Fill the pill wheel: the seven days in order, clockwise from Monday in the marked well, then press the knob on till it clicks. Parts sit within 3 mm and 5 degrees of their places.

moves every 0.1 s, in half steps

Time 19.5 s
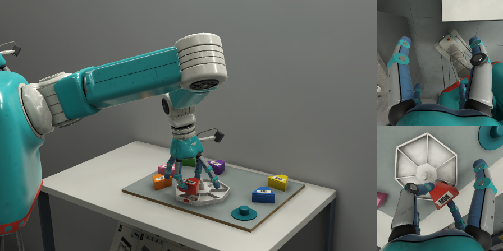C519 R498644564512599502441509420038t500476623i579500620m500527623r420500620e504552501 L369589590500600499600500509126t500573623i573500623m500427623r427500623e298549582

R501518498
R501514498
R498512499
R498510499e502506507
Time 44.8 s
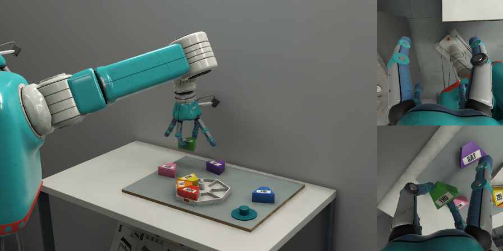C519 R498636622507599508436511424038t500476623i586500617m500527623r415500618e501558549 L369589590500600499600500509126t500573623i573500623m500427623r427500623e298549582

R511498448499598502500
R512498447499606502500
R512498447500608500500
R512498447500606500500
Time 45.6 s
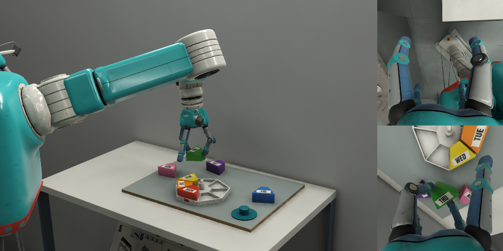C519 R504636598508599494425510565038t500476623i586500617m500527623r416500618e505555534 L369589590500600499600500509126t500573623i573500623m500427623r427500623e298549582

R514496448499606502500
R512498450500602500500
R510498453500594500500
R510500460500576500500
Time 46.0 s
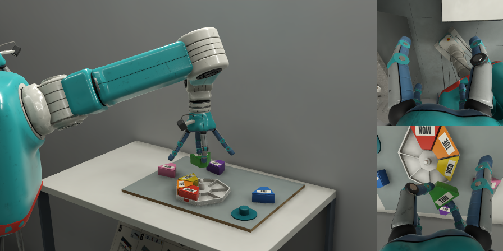C519 R506636588501599490491510599038t500476623i586500617m500527623r416500618e506553526 L369589590500600499600500509126t500573623i573500623m500427623r427500623e298549582

R509506472500556500500
R505512484500532500500
R500516493500514500500
R500512497
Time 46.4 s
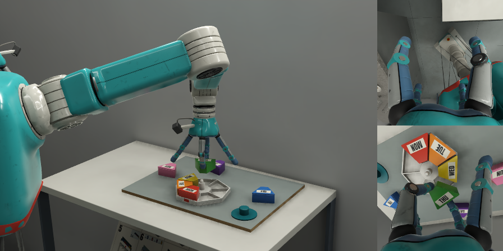C519 R507639584498600490519510598038t500476623i586500617m500527623r416500618e506552524 L369589590500600499600500509126t500573623i573500623m500427623r427500623e298549582

hold
hold
hold
R498504499
R500514497502498501500
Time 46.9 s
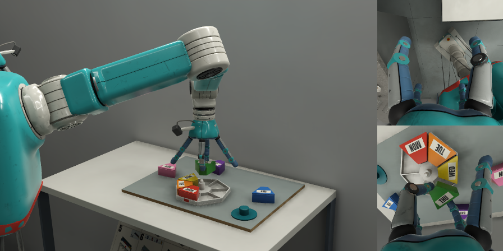C519 R507640584498600490519510598038t500476623i586500617m500527623r416500618e506553524 L369589590500600499600500509126t500573623i573500623m500427623r427500623e298549582

R500520497
R501522498
R500522500
R500520500
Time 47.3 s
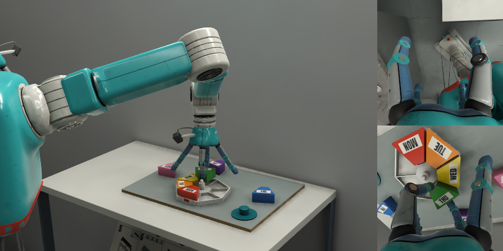C519 R507645583498600491518509598038t500476623i586500617m500527623r416500618e506554526 L369589590500600499600500509126t500573623i573500623m500427623r427500623e298549582

R500516497
R500512497
R500508500
R500506500
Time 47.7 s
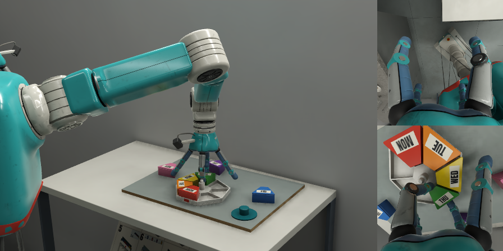C519 R507649583498600491518510598038t500476623i586500617m500527623r416500618e506555528 L369589590500600499600500509126t500573623i573500623m500427623r427500623e298549582

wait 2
Rt500505498m500494498
Rt500502499m500498499r499500500
Rt500499500m500501500
Rt500498500m500502500
Rt500496500m500503500
Rm500503500r501500501
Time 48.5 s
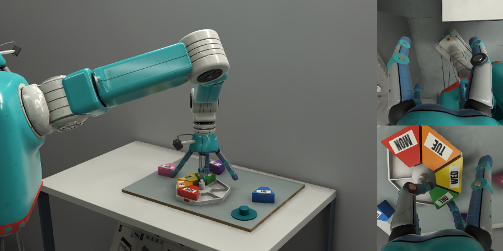C519 R507649583498600491518510598044t500472623i586500617m500530623r415500617e506555528 L369589590500600499600500509126t500573623i573500623m500427623r427500623e298549582

R501498498t500496500i502500499m500501500r499500499
Ri504500497r496500497
R500496497t500497500
R500488497
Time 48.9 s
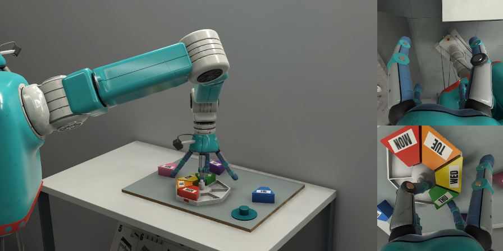C519 R507649583498600491518510598046t500471623i587500616m500531623r415500618e506555528 L369589590500600499600500509126t500573623i573500623m500427623r427500623e298549582

R500476497t500497501r496500497
R500464497
R501456498500504500500t500500501i504500497
R505462496500516500500t500501500i506500495r491500493
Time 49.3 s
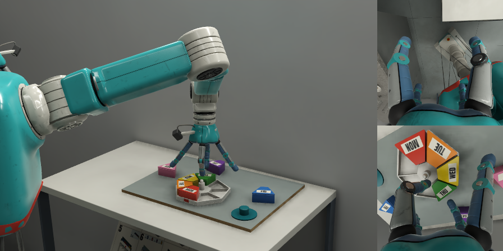C519 R507642583498600491521509597049t500468624i590500614m500531623r414500617e506553525 L369589590500600499600500509126t500573623i573500623m500427623r427500623e298549582

R512472491500530500500i506500495
R523484485500552500500i505500495r493500495
R531492478500574500500i503500497
R536496475500588500500i503500497r497500497
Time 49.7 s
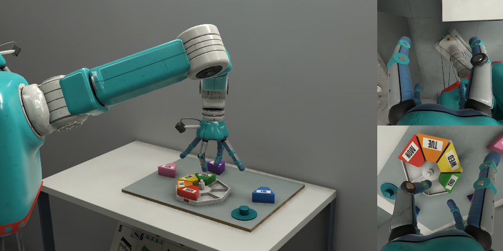C519 R513639580494600493561509578048t500469624i592500613m500531623r407500612e506551521 L369589590500600499600500509126t500573623i573500623m500427623r427500623e298549582

R539498474500596500500i502500498r496500497
R542498474500598500500i502500498
R540498473500600500500
R540498473499600502500
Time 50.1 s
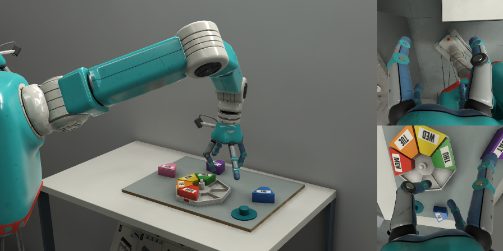C519 R522639574490600499598510515048t500469624i590500614m500531623r404500609e505549516 L369589590500600499600500509126t500573623i573500623m500427623r427500623e298549582

R540498473499600502500i504500497e497496478
R540498473500600500500e498498476
R539498474500600500500
R540498473500600500500i503500497
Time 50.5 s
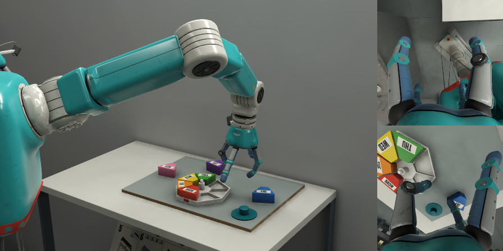C519 R531639569491599506582510443048t500469624i593500611m500531623r404500609e504548512 L369589590500600499600500509126t500573623i573500623m500427623r427500623e298549582

R540498473500600500500i503500497
R539498471500600500500i503500497
R537498473500598500500
R535498476500592500500
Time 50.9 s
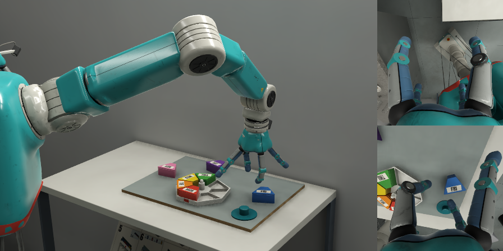C519 R539639563498599510521511403048t500469624i593500611m500531623r404500609e503546510 L369589590500600499600500509126t500573623i573500623m500427623r427500623e298549582

R533498479500582500500
R525504483500562500500
R516512489500542500500
R506516495500522500500
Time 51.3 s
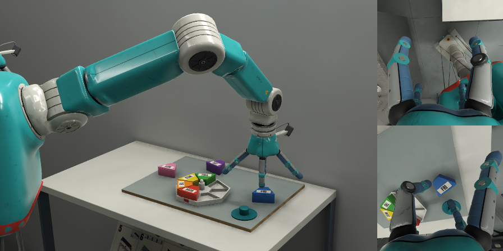C519 R544641560502599510479511403048t500469624i593500611m500531623r404500609e503545511 L369589590500600499600500509126t500573623i573500623m500427623r427500623e298549582

R501516498
R501510498
hold
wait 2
R500500500t500499500m500502500
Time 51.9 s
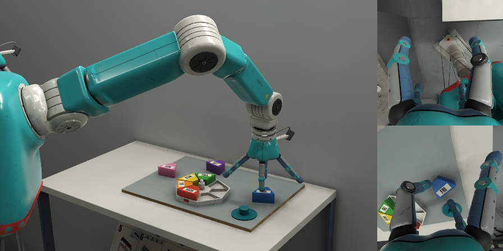C519 R544643560502599510479511403048t500469624i593500611m500531623r404500609e504546512 L369589590500600499600500509126t500573623i573500623m500427623r427500623e298549582

R502504501500498500500
R503510502
R503516502
R502520501
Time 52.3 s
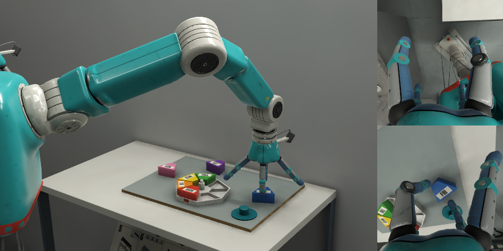C519 R545646561502599510480511403051t500468624i593500611m500532623r404500609e504548514 L369589590500600499600500509126t500573623i573500623m500427623r427500623e298549582

R501522498
R500518497
R500512500
hold
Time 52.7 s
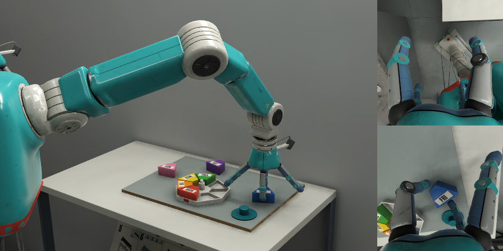C519 R545650561502599510480511403051t500468624i593500611m500532623r404500609e505549516 L369589590500600499600500509126t500573623i573500623m500427623r427500623e298549582

R500500497
R500498497
hold
Rt500505500i503500497m500495500
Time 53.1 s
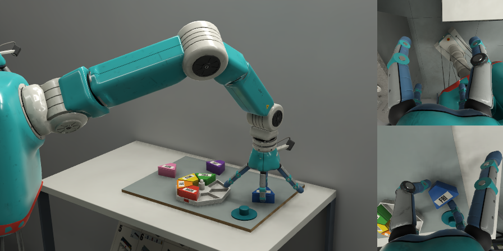C519 R545650561502599510480511403051t500468624i593500611m500532623r404500609e505549516 L369589590500600499600500509126t500573623i573500623m500427623r427500623e298549582

Rt500506500m500489500
Rt500506500m500495500
Rt500506500m500494500
Rt500504499m500496499
Rt500506497i501500499m500490496r503500503
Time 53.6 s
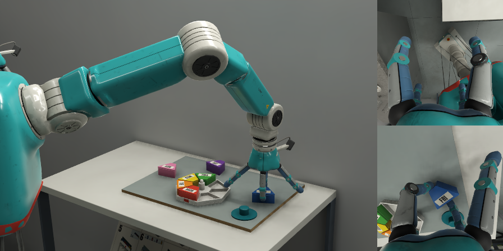C519 R545650561502599510480511403039t500474624i593500612m500527624r404500609e505549516 L369589590500600499600500509126t500573623i573500623m500427623r427500623e298549582

Rt500506497i498500501m500489496r505500504
R500496500t500508497i497500502m500488496r505500504
R500492500i497500502m500489497r505500504
R501482498i499500501r505500504
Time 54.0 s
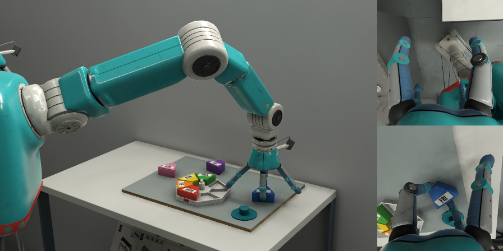C519 R545650561502599510479511403038t500475623i587500616m500526623r409500613e505549516 L369589590500600499600500509126t500573623i573500623m500427623r427500623e298549582

R500470497r505500504
R498454499
R497442500500496500500
R493446502500484500500e491488471
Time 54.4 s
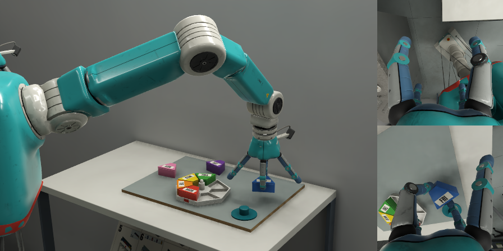C519 R545641561502599510481511402038t500475623i587500616m500526624r414500617e503546512 L369589590500600499600500509126t500573623i573500623m500427623r427500623e298549582

R488460506500470500500
R479480512500450500500
R470492517500432500500
R462498521500418500500
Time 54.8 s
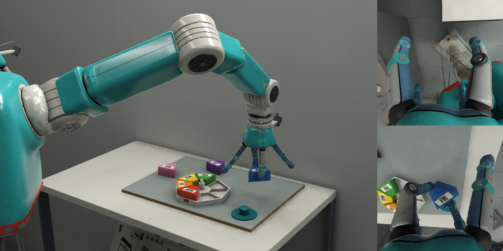C519 R541636563499599510509510401038t500475623i587500616m500526624r414500617e503545509 L369589590500600499600500509126t500573623i573500623m500427623r427500623e298549582

R458498524500410500500
R458498526502408501500
R459498525500406500500
R458498524500406500500
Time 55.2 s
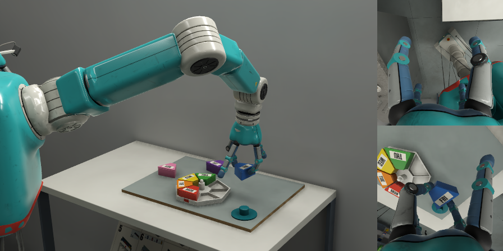C519 R531636569492599507576510435038t500475623i587500616m500526624r414500617e504547510 L369589590500600499600500509126t500573623i573500623m500427623r427500623e298549582

R458498524500406500500
R458496526500406500500
R459496525500408500500
R462498521500414500500
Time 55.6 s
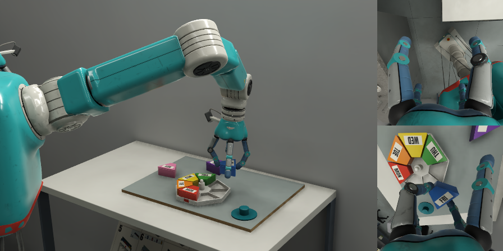C519 R522636574490599500599510500038t500475623i587500616m500526624r414500617e505548514 L369589590500600499600500509126t500573623i573500623m500427623r427500623e298549582

R466500519500424500500
R474504515500442500500
R483510510500462500500
R490514503500480500500
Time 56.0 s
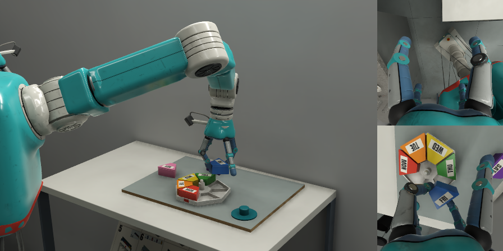C519 R516637578491599495591510541038t500475623i587500616m500526624r414500617e505550518 L369589590500600499600500509126t500573623i573500623m500427623r427500623e298549582

R497514500
hold
hold
R500498497
hold
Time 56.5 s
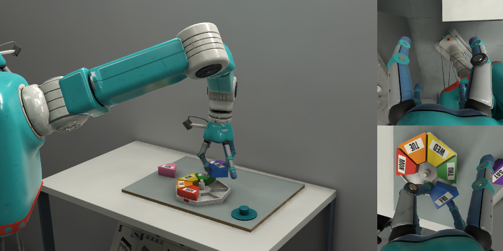C519 R515640578491599495588510546038t500475623i587500616m500526624r414500617e505550519 L369589590500600499600500509126t500573623i573500623m500427623r427500623e298549582

hold
Rt500506498i499500500m500488495r499500499
R500502497
R500508497502500497500
R500516497504502495500t500507498i496500502m500489496
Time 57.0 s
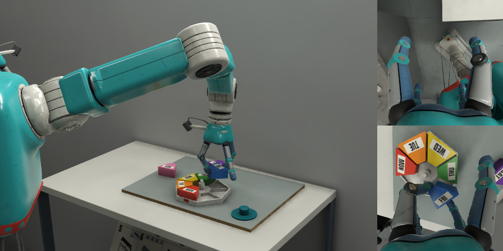C519 R515641578492600496588509546038t500474623i586500616m500525623r416500618e505550519 L369589590500600499600500509126t500573623i573500623m500427623r427500623e298549582

R500522497502502497500i494500503
R500524497
R501522498
R501516498
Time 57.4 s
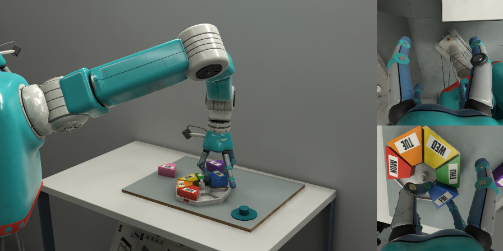C519 R515646577494600496589507546038t500474624i581500619m500525623r417500618e506551520 L369589590500600499600500509126t500573623i573500623m500427623r427500623e298549582

R500512500
R498510499
R498508499
R500506500
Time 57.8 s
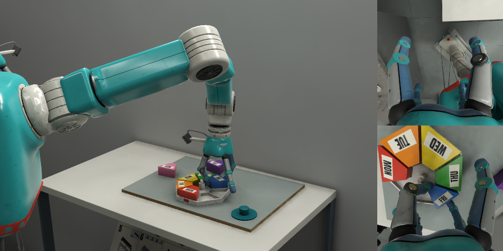C519 R515649577494600496589507546038t500474624i580500619m500525623r417500618e506552522 L369589590500600499600500509126t500573623i573500623m500427623r427500623e298549582

hold
hold
Rt500506498i499500501m500492497r498500498
Rt500502499m500497499r499500499
Rt500499500i500500499m500501500r499500500
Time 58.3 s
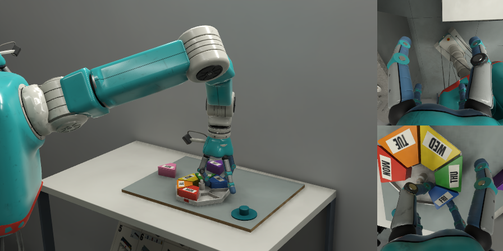C519 R515649577493600496589507546038t500474624i580500620m500526623r418500619e506553522 L369589590500600499600500509126t500573623i573500623m500427623r427500623e298549582

Rt500498500i500500499m500502500
Rt500497500m500503500
Rt500496500i501500500m500504500
Rt500496500i502500500
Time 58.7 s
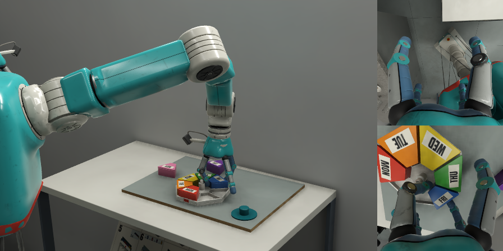C519 R515650577494600497589507546044t500471623i580500619m500528623r416500618e506553522 L369589590500600499600500509126t500573623i573500623m500427623r427500623e298549582

Rt500496500
R500496497t500496500
R500486497
R498474499
